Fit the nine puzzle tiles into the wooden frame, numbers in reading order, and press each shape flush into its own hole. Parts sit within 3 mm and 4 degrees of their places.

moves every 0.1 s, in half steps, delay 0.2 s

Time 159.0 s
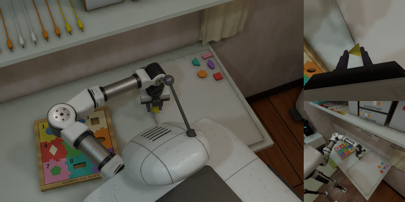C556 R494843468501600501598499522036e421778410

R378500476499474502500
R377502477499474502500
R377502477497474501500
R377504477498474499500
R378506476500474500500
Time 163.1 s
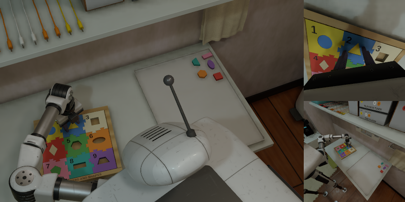C556 R419853456500600501572499570044e405786366

R500502500500500500462
R500504500
R500506500
hold
hold
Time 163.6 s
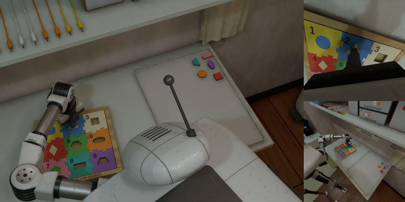C556 R420854456500600500572500570000e405786368

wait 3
R500490500
R500478500
R500466500
R500464500
R500474500
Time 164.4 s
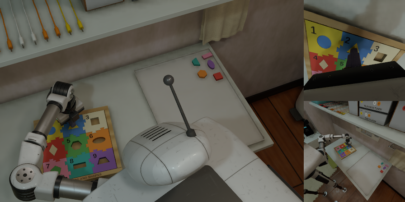C556 R419851456500600500572500570000e405784368

hold
hold
hold
B500499500
B498495500
B496489500
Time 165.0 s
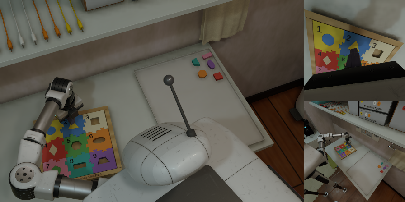C556 R419847456500600500572500570000e405782367

B494483500
B492478500
B490474500
B489470500
B488466500
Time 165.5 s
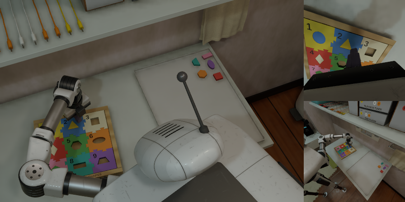C556 R429847459500600500572500570000e415782370

B487462500
B486460500
B485458500
B484458500
B484457500
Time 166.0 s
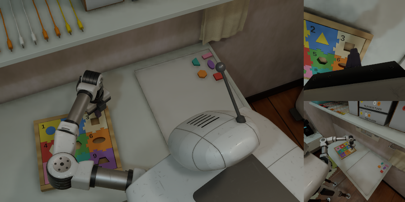C556 R447847465500600500572500570000e431782376

B485458500
B486459501
B486461501
B487464500
B488468500
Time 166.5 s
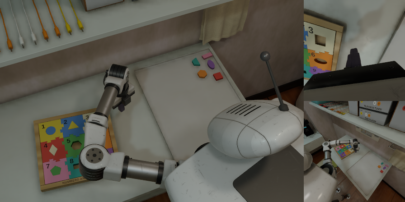C556 R470847472500600500572500570000e454782383

B490472500
B492476500
B493481500
B495486500
B497492500
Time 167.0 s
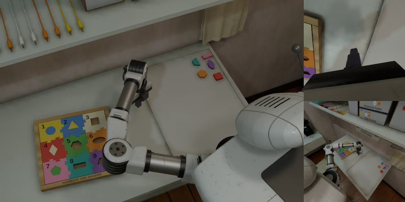C556 R487847477500600500572500570000e473782388

hold
hold
hold
hold
hold
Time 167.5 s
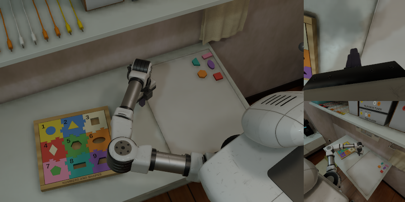C556 R489847478500600500572500570000e475782389

R510490507500498500540
R522480517500494500540
R541478529500488500540
R555482540500484500540
R572488551500482500540
R583490559500478500527
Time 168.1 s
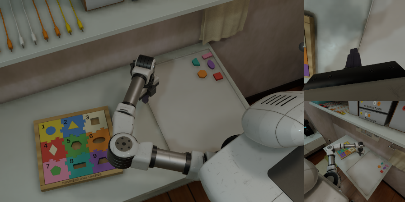C556 R494844481500600500568500573006e475780393

R593494565501474498500
R597496570503472499500
R599498571502472501500
R597498570500474500500
R598502569501474498500e548508591
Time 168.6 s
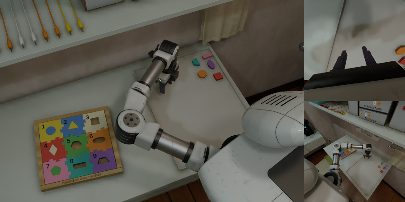C556 R516841497500600500551500586047e481777414

R598506569501474498500
R593510565501474498500
R585514560500476500500
R570522550502480501500
R555528540503486499500
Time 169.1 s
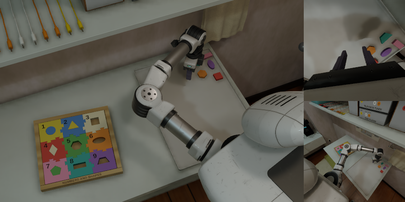C556 R542843516500600500528500596047e495778439

R533532526503492499500
R517530514500496500500
R507518504500498500500
R502506501
hold
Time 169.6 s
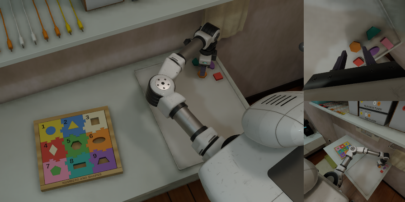C556 R554850525500600500517500599047e505782450

hold
R502512501
R502524501
R500530500
R500526500
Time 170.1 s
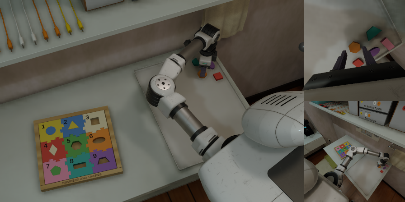C556 R555851525500600500516500599047e505783450

R500518500
R500510500
hold
R500502500
hold
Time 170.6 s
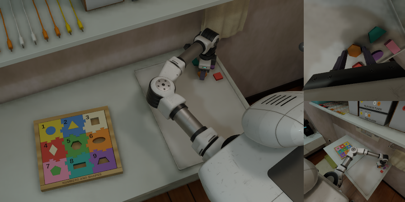C556 R555857525500600500516500599047e505785450

hold
R500500500500500500497
R500500500500500500496
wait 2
R500500500500500500497
hold
R500500500500500500497
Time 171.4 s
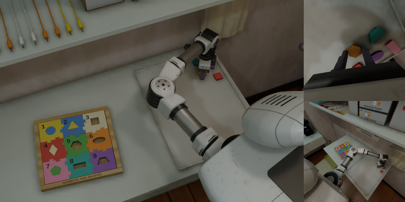C556 R555858525500600500516500599040e505786450

hold
R500500500500500500497
hold
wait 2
R500480500
R495462497
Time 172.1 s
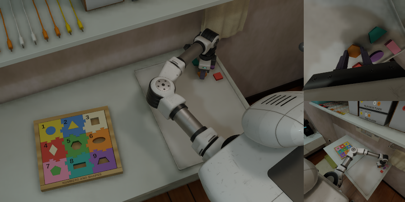C556 R555858525500600500516500599035e505786450

R478452483500498500500
R452454467500494500500
R427462450500492500500
R410474437500492500500
R398484429498492499500
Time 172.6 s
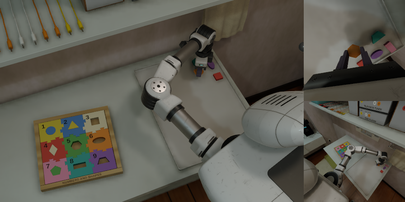C556 R548847520500600501514499599035e501780446

R395488427498490499500
R394492424500490500500
R394496424500490500500
R393496426497490501500e460500400
R393498426497490501500
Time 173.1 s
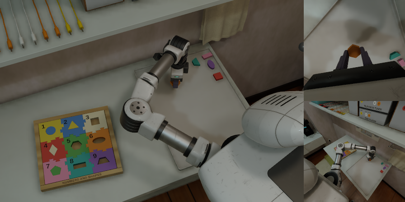C556 R521844501500600501505499600035e485776421

R393500426500490500500
R394500424500490500500
R394500424497490501500
R394500424497490501500
R391502425500490500500
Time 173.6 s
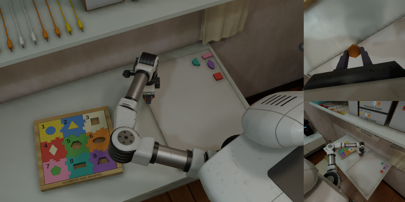C556 R489843479501600500495500600035e476776390

R393502423500490500500
R394502424499490502500
R395502427499490502500e504512443
R393504426500488500500
R394506424500490500500
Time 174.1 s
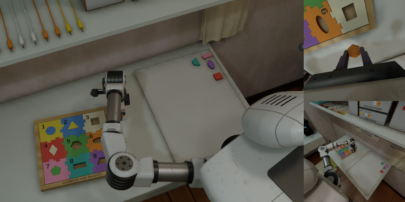C556 R461844459500600500486500599035e476777370

R398508426499490502500
R405510433499490502500
R418512442500492500500
R432512451500494500500
R449514465499496502500
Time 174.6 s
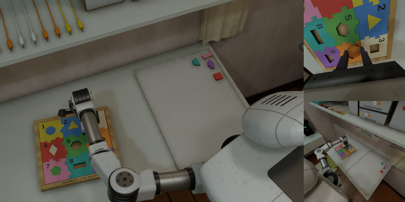C556 R437846442501600500477500597035e477780362

R466516478499496502500
R483512489
hold
hold
hold
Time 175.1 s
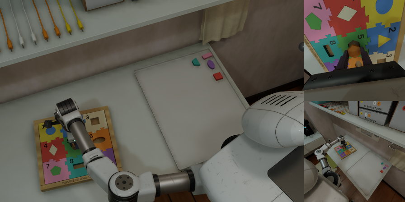C556 R427849435501600500474500597035e477782360

R494510501509500501500
R490518501516500501500
R493518500513500502500
R497512501
R500508500
R500508500
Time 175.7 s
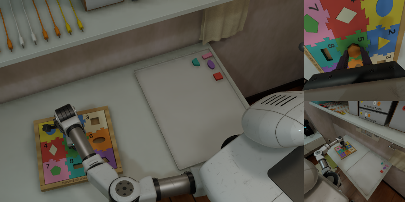C556 R425852435500600508474492596035e478786357

R500506500
R500504500
hold
R500502500
hold
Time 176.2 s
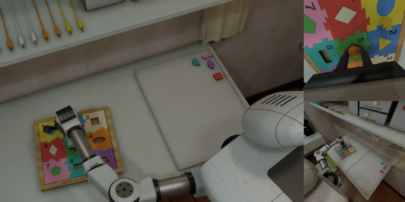C556 R426854435499600508474492596035e478786357

hold
R500502500500500500508
hold
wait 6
R498500499491500499460
R498500499484500499460
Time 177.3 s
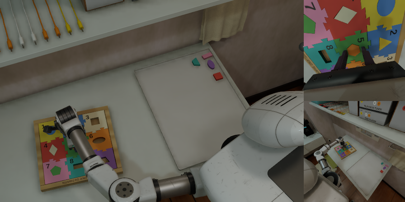C556 R426854435499600508474492596043e478786357

R498498499488500500460
R500498500496500499500
R498502499498500499460
R500506500
R500506500
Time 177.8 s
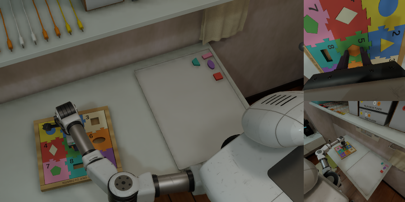C556 R425854435500600500474500597026e477785361

R500504500
hold
hold
R500502500
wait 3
R507486504500500500540
R515472510500500500540
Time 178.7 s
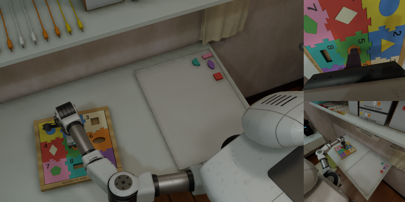C556 R425854435500600500474500597000e477785361

R536468521502500501540
R561474535500498500537
R581482548
R595486559
R605490563500498500500
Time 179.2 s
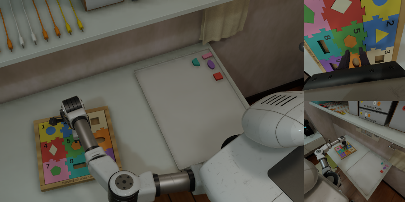C556 R433849439500600500474500596035e477781361

R609492564
R610494566500498500500
R610496566501498498500
R610498566501498498500e493498551
R611498565e494500561
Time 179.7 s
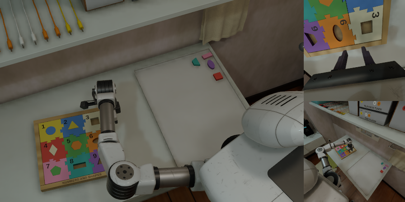C556 R460846456499600500472500596043e477776367

R611500565500498500500
R610500566
R610500566501498498500
R611500565501498498500
R612500566501498498500
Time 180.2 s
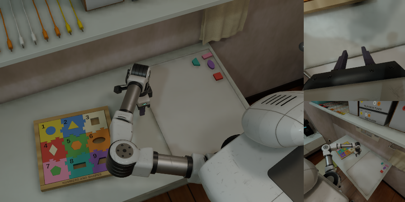C556 R490845473499600500470500595043e476775385

R612500566501498498500
R610500566
R610502566500498500500e533506600
R611502565500496500500e541512603
R611502565e547508597
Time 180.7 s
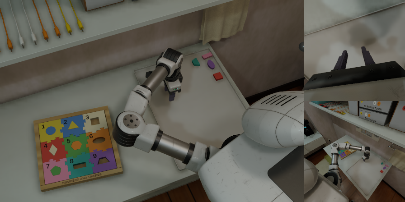C556 R522845492500600500468500595043e483774416

R611502565501498498500
R611504565
R607506563
R599508560502498501500
R584510550
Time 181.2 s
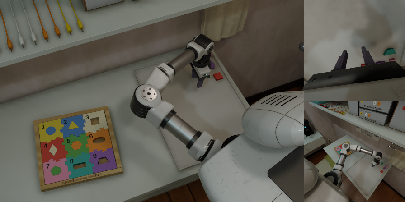C556 R552847510500600499466501594043e499776442

R569512540501498498500
R550514530
R535516520
R517512511
hold
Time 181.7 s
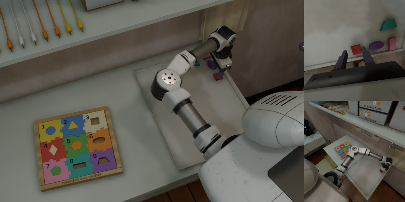C556 R571850521500600499465501594043e512779455

hold
hold
hold
R499510502
R499522502
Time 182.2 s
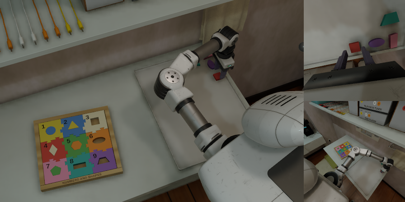C556 R572851521500600500465500594043e512779455

R499528502
R500524500
R500518500
R500512500
hold
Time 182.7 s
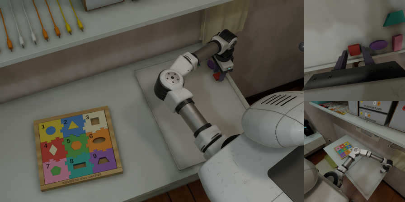C556 R572856522500600500465500594043e513782455

hold
R500500500502500501500
hold
hold
hold
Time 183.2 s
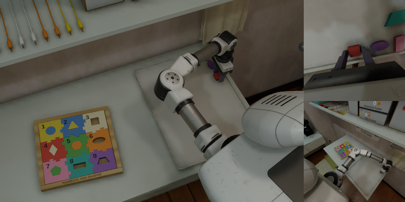C556 R572857522500600501465499594043e513782456

hold
R500498500500500500497
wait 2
R500500500500500500497
hold
R500500500500500500497
hold
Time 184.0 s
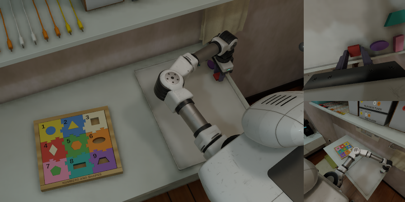C556 R572857522500600501465499594037e513782456

R500500500500500500497
hold
hold
hold
hold
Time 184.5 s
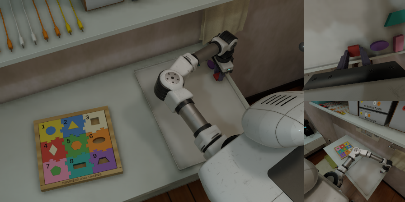C556 R572857522500600501465499594032e513782456

R498482499
R495464497
R476452489
R453454477
R423460464500502500500
R401472455
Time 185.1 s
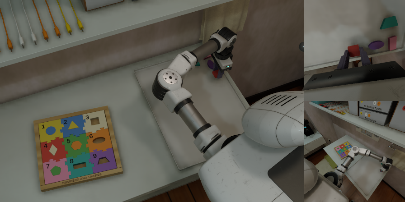C556 R569850520500600501465499594031e511779454

R388482449498502499500
R385488446498504499500
R382494447499504502500
R380496446499504502500
R381498444e451504411
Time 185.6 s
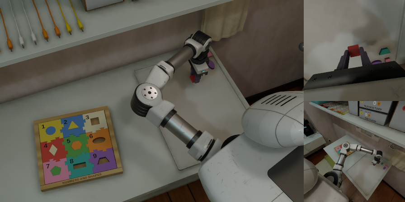C556 R541843507500600501467499595031e493773434

R383498445498502499500
R382500447500502500500
R382500447499504502500
R383500445
R381502444499502502500
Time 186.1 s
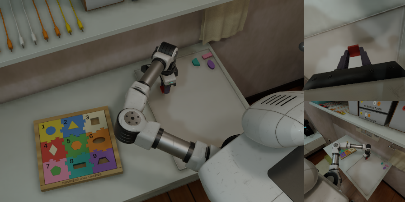C556 R506843492500600501470499596031e479774406

R381502444499502502500
R383502445500504500500
R382504447500504500500
R382506447e494518451
R386508448499502502500
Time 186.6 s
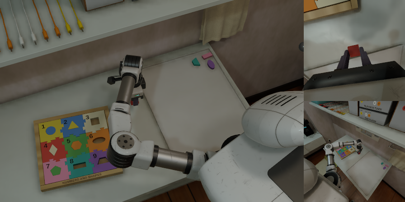C556 R478843479500600501473499596031e476775390

R394508450499504502500
R409510457
R425512465
R446516477
R463518483500502500500
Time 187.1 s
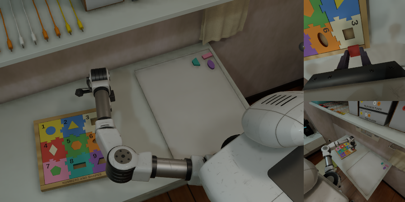C556 R450846466500600500475500597031e475779380

R481512492
hold
R500498500
hold
hold
hold
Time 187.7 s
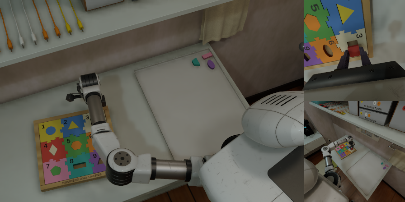C556 R443848463500600500476500597031e475781379

R492510497
R486518496
R491518496
R498512499
R500508500
R500508500
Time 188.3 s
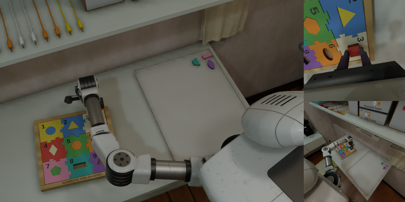C556 R441851462500600500476500597031e475782379

R500508500
R500506500
R500506500
hold
R500502500
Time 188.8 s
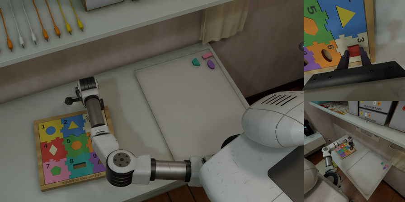C556 R441853462500600500476500597031e474784379

hold
hold
R500500500501500498508
hold
hold
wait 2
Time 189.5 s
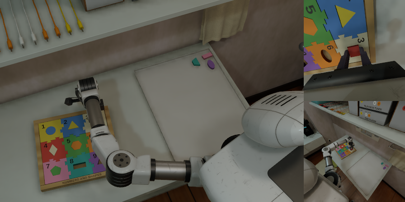C556 R441854462501600501476499597031e474784379

hold
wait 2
R498498499499500502461
R498496499
hold
R500500500
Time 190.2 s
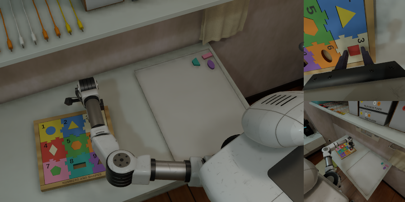C556 R441853462500600501476500597039e474784379

R500504500
R500508500
R500508500
hold
R500504500
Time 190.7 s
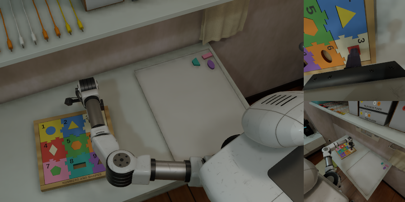C556 R441854462500600500476500597000e474784379

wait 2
R505486503500498500540
R515472510500496500540
R537466527501494498540
R560474544501492496540
R578480560501490496540
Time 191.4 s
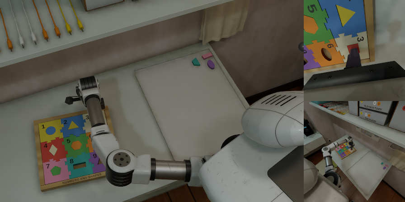C556 R443851463500600501475500597000e475782379

R594486568502488494540
R602490574503486492500
R605494578504484493500
R608496580503484495500
R607496577502484494500
